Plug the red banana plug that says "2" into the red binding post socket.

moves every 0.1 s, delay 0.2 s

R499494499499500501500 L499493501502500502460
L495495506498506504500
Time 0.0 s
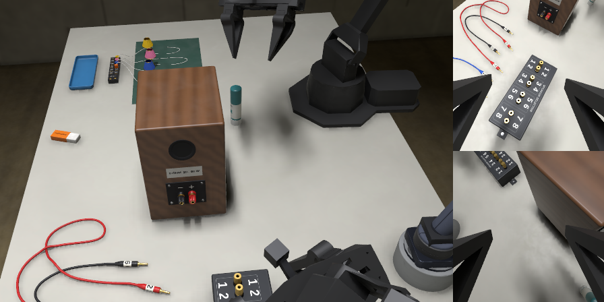C542 R509608431478577441412510546066 L505609321468573560586496551066

L488499514491515509500
L478503522484527514500
L470506527479537519500
L467510529477544521500
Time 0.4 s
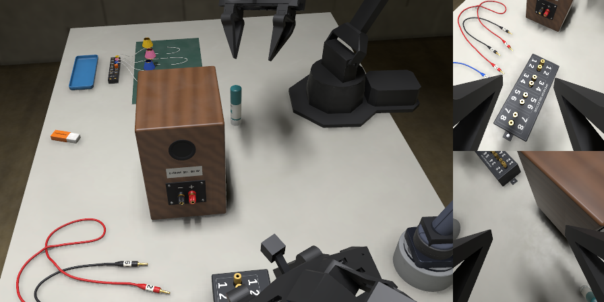C542 R509608431479578441412511546066 L503611323470577557592506539037

L465515528477546522500
L464519526477547521500
L464522524478548519500
L466526524479550518500
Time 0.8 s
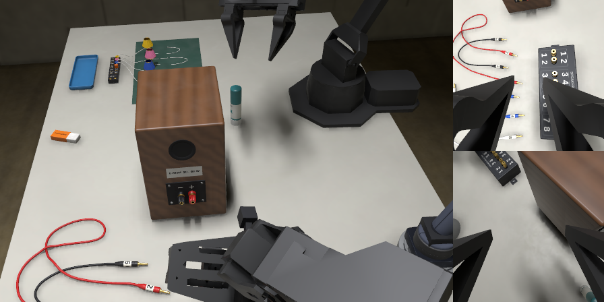C542 R509608431479578441412511546066 L493617332479585548594532485026

L469529525481552516500
L470533526482553514500
L470537527483554513500
L470543529484554511500
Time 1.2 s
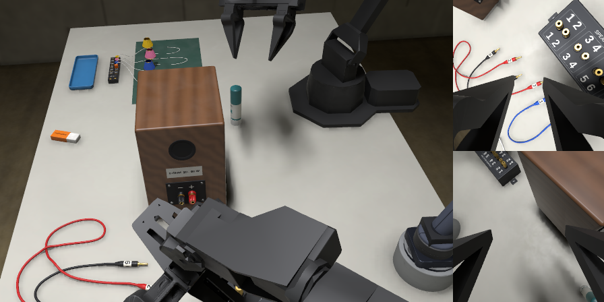C542 R509608431479578441412511546066 L483629339488592537562536430026

L471548533485554509500
L476549533487549506500
L481546532489542504500
L487536528492532503500
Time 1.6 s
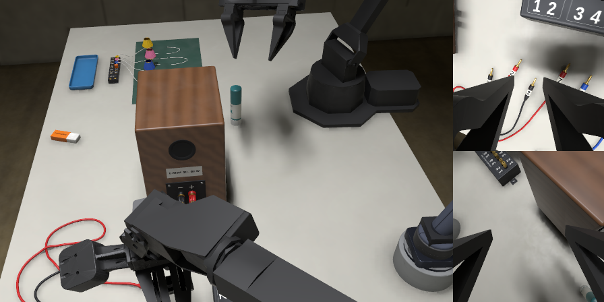C542 R509608431479578441412511546066 L474646347498597523507524403026

L491525523495523503500
L494512517497514502500
hold
L496494508
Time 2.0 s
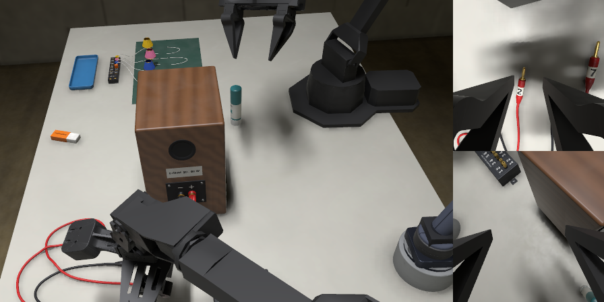C542 R509608431479578441412511546066 L472659354503599514478515404026

L497491506502502503500
L497490505
hold
L499490504502501502496
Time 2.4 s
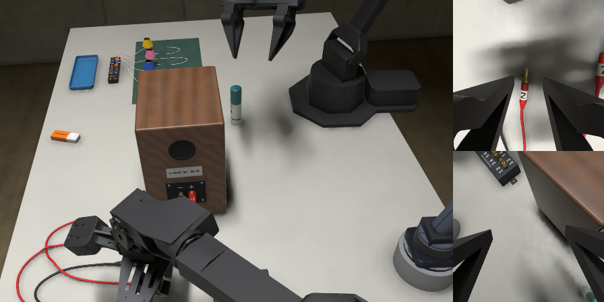C542 R509608431479578441412511546066 L471660355503599514476514404026

L493493506503502502500
L483498508506503503500
L476503511507503503500
L474505511508503503500
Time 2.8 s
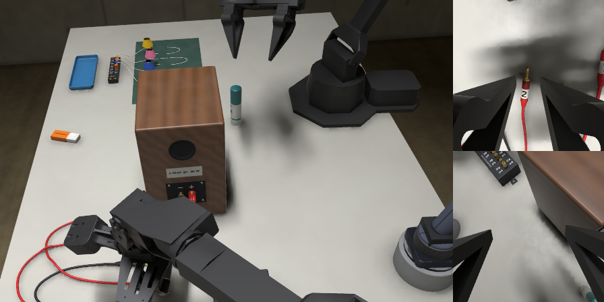C542 R509608431479578441412511546066 L471661355503599514473515405022

L478505509507502503500
L484503508
L492503507
L498506506502501501487
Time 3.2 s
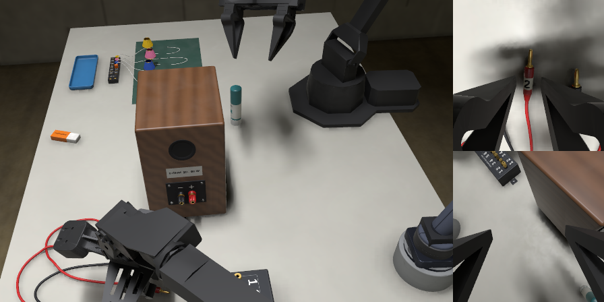C542 R509608431479578441412511546066 L465666357503598519471519406022

L501505505
hold
hold
hold
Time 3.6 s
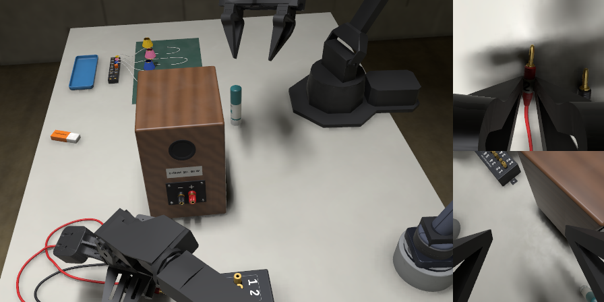C542 R509608431479578441412511546066 L465669358502598520471520406009

L501498503502495498500
L501498502503485495500
L501498501505474489500
L502499500505466485500
L503499500505463481500
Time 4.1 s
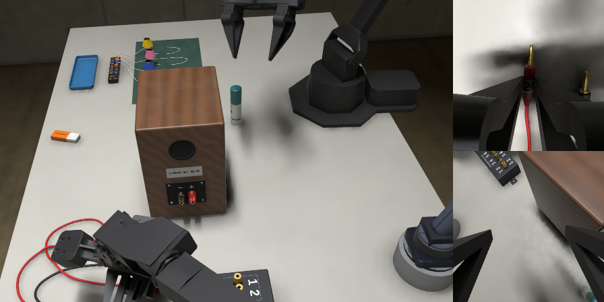C542 R509608431479578441412511546066 L464669358504597522484523404009

L503499499505461479500
L502499499504461478503
L501499500504462478500
L501498501503466480500
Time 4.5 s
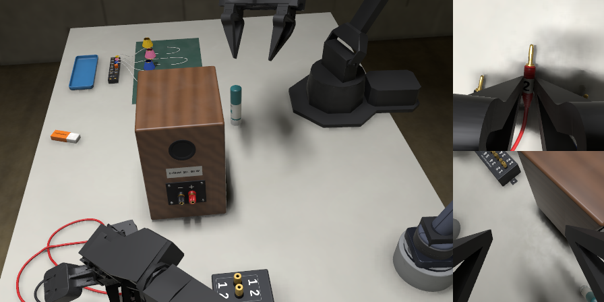C542 R509608431479578441412511546066 L465669358513594531531526408011

L500496502502472483488
L500495503501481488500
hold
L500495503501496497500
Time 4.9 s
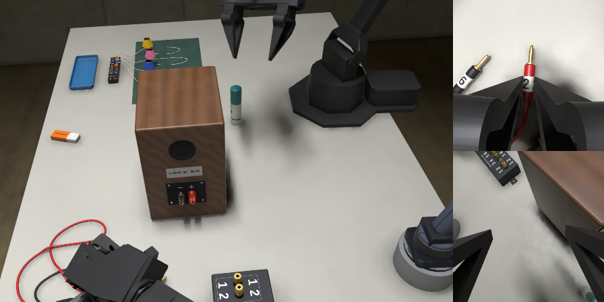C542 R509608431479578441412511546066 L465669358520590538564518425009

hold
L505484509503497502500
L512467518505493505500
L520452527506486509500
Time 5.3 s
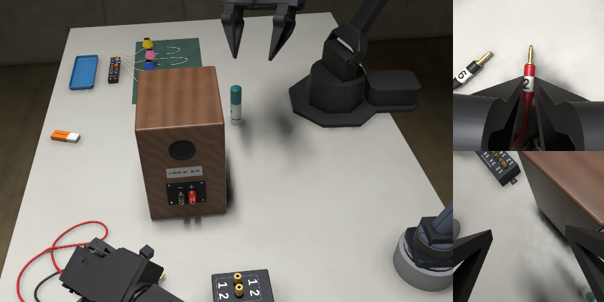C542 R509608431479578441412511546066 L465669358520590539568516428008

L526440537508481512500
L526434541509476515500
L523439539509472516500
L520447536508469516500
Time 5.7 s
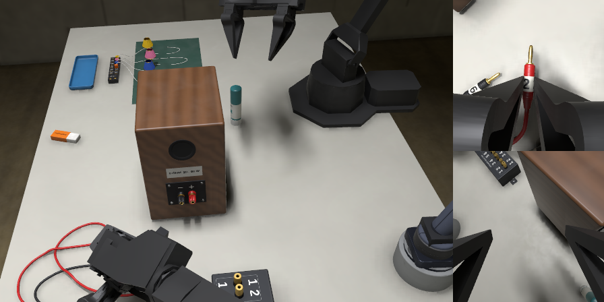C542 R509608431479578441412511546066 L471661365506589545579523443008

L518453535507467516500
L517456535507467516500
L516456535507469516500
L513464530505474515500
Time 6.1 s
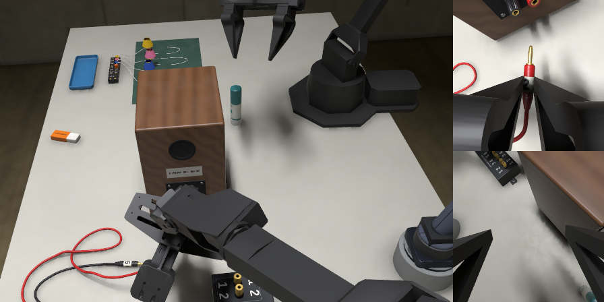C542 R509608431479578441412511546066 L478653375477587544591535478008

L509476523503480512500
L503482516502487510500
L499490509501493506500
hold
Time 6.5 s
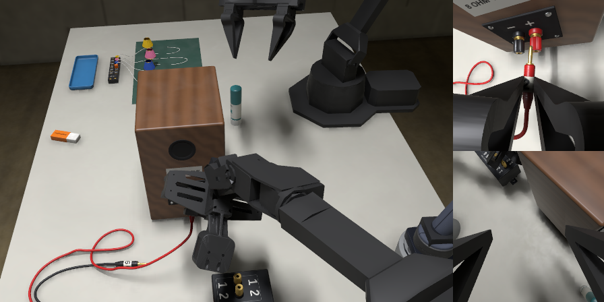C542 R509608431479578441412511546066 L483648382457582537589545503008

L496488504
hold
L497485502
L497481495503498501500
L496479491503497500500
L496479489
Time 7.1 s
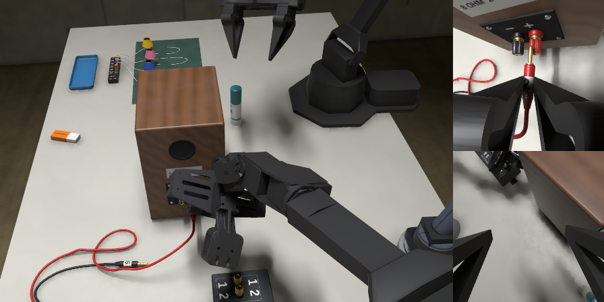C542 R509608431479578441412511546066 L483649383455582535588547504008

L495480492503496500500
L494486498502497500500
L495490502501497500500
L495491505
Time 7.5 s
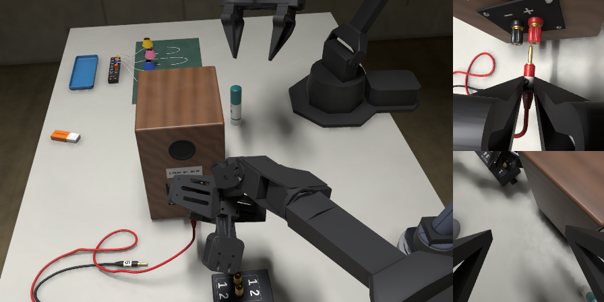C542 R509608431478578441412511546066 L482651380456583533589545506008

hold
L496491505
hold
hold
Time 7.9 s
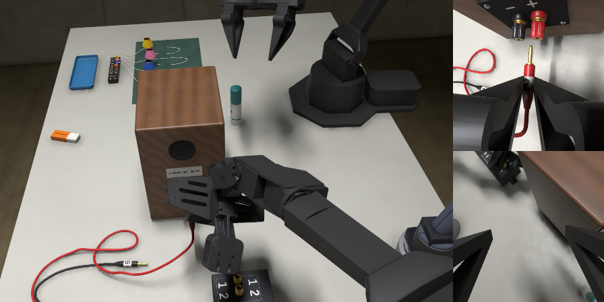C542 R509608431478578441412511546066 L482652379456584531589544507008

L497487505
L498487506
L500487508501501502500
L502488510501502502500
L502488511
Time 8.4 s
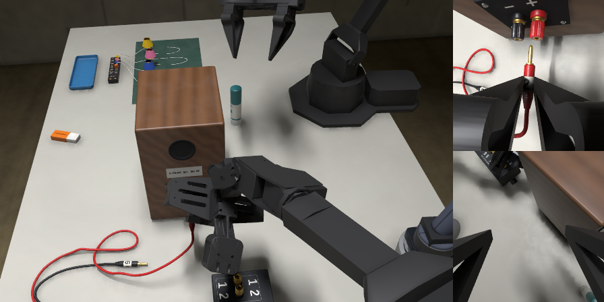C542 R509608431478578441412510546066 L482652380456584531589544507008

L503487513
L504486514503502502500
L505485515
L507483517504503502500
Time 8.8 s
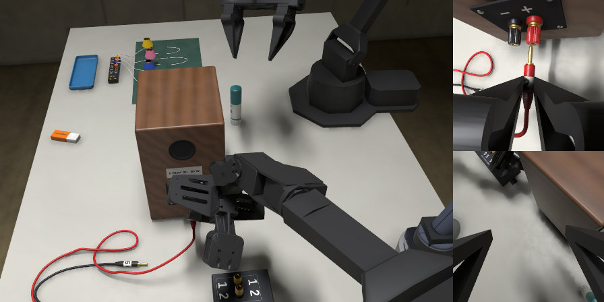C542 R509608431478578441412510546066 L482652381456585530589544506008

L508482518
L508482517505503502500
hold
hold
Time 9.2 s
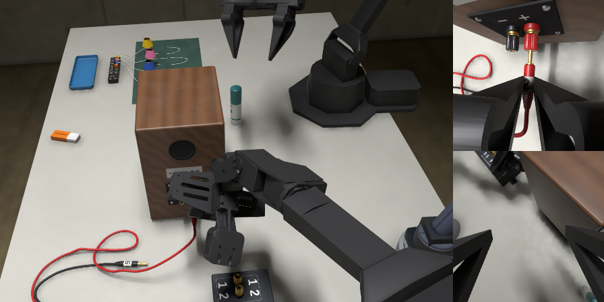C542 R509608431478578441412510546066 L482652382456585530590544506008

L512480522506504502500
L517478528507506503500
L521476532507507503500
L525474535508508503500
L528473536508508503500
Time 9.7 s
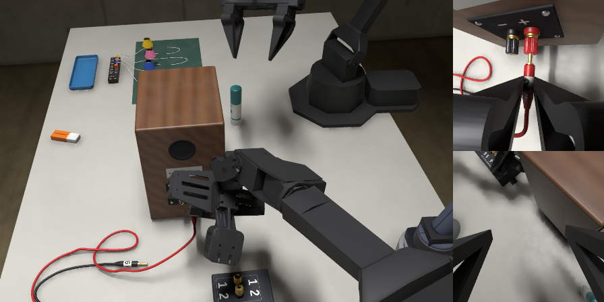C542 R509608431478578441412510546066 L482652384456584531589544506008

L530472538509508503500
L531472539
L531472540
L530472539
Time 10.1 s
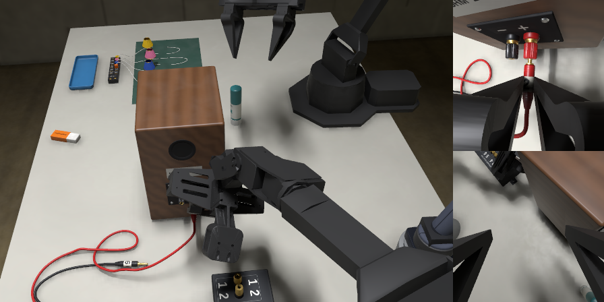C542 R509608431478578441412510546066 L482652385456584531589544505008

L528473536
L520477529506506502500
L511480519505503502500
L503479510504501502500
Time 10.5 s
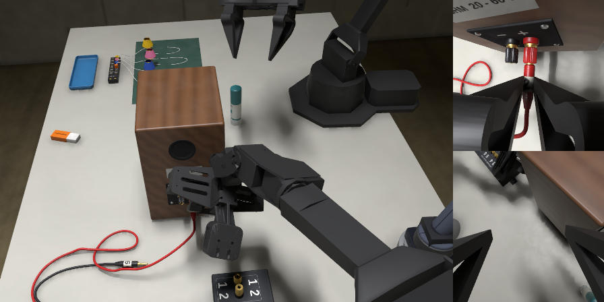C542 R509608431478578441412510546066 L482652385456585530590544505008

L497477502504500503500
L496476501
hold
hold
L496478502
L496480504503499502518
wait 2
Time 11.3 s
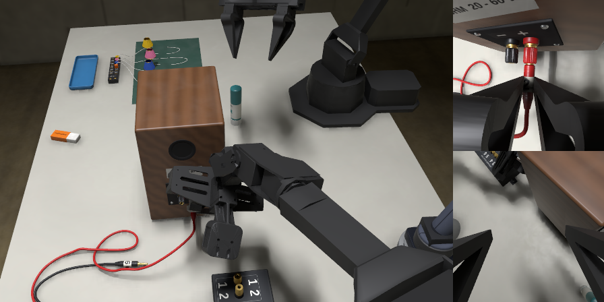C542 R509608431478578441412510546066 L482652385456585530590544505008

hold
L497483504504500502500
L501478503
L505471502504501502500
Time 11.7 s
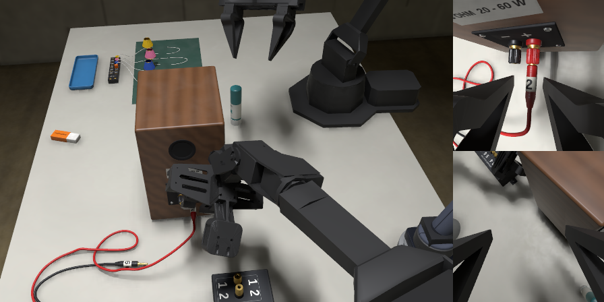C542 R509608431478578441412510546066 L482651385456585530589544505026

L512458496
L518442492
L521433489
L521433488504501502500
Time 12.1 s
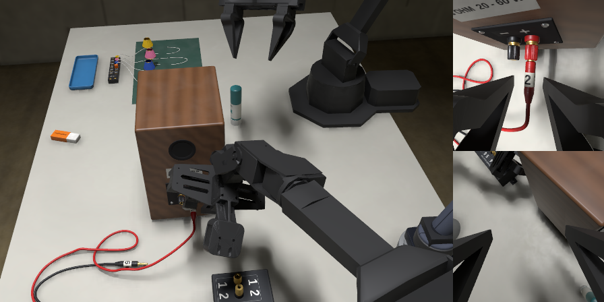C542 R509608431478578441412510546066 L484648383456585529590544505026

L518441489
L513450491
L509461494
hold
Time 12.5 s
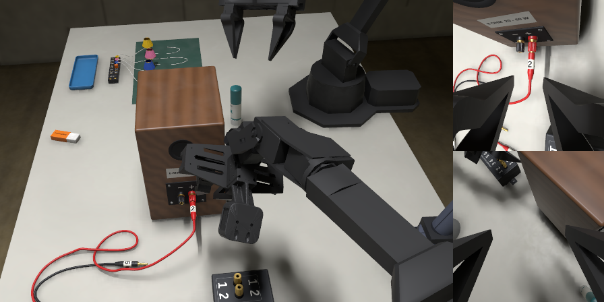C542 R509608431478578441412510546066 L489635380456585530590544505026

hold
L503477501
hold
hold
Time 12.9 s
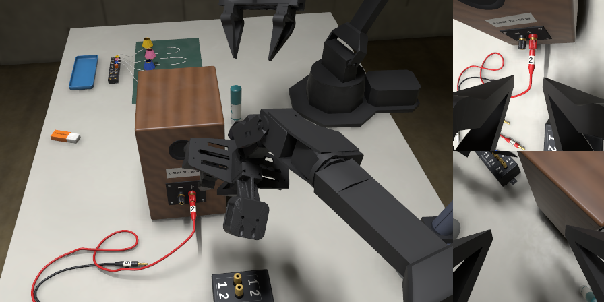C542 R509608431478578441412510546066 L490633378456585529590544505026

hold
hold
hold
hold
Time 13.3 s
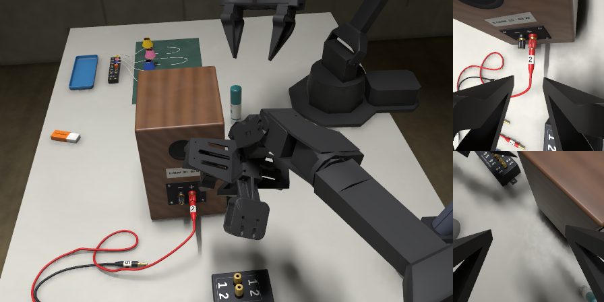C542 R509608431478578441412510546066 L490633378457585529590544505026

hold
hold
hold
hold
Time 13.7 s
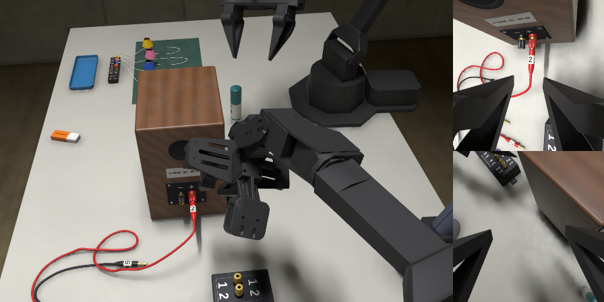C542 R509608431478578441412510546066 L490633378457585529590544505026

done
